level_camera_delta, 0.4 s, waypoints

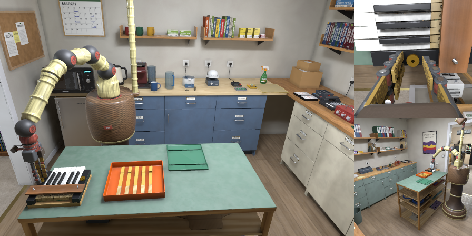R -671 773 921, 0 100 1, 10 1 -100, 36. Base. Camera 853, 1 42 91, 100 -2 0

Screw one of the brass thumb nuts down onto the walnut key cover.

R500505500500500500482 B500500500
